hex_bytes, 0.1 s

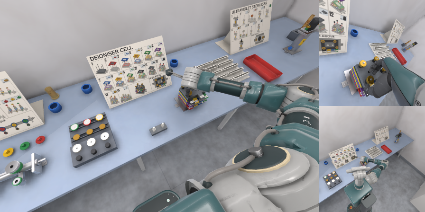R 155 579 493, 0 100 2, 46 -2 89, 40, tips 15 19 124, 24 74 125, 6 74 125, -10 41 65, -21 39 59. Base. Head -27 55. Camera 714, 0 82 57, 100 0 0

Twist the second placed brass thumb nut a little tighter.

7FB7F67AB80080080095D800800800800800800800800800800800800800800800800800800800800
